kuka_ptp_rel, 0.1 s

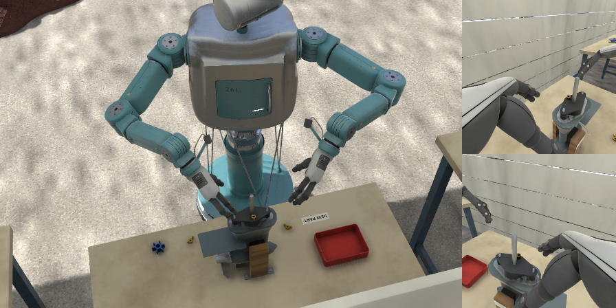R joints 85 35 -63 88 78 -59 43, 613 -75 358, -13 51 -85, 97 26 1, 96, tips 15 -12 123, 24 104 125, 7 105 125. L joints 93 50 -75 100 84 -51 53, 588 132 377, -8 -57 -82, -99 14 0, 96, tips 15 12 123, 24 -106 124, 6 -106 125. Torso joints 244. Base. Camera 1617 -44 1711, -66 -1 -75, 3 100 -4

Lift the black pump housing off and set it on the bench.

R: PTP_REL {A1 0.41, A2 -1.87, A3 -1.36, A4 -2.43, A5 -0.18, A6 1.42, A7 0.43}
L: PTP_REL {A1 0.04, A2 0.00, A3 0.00, A4 0.06, A5 -0.03, A6 -0.03, A7 0.07}
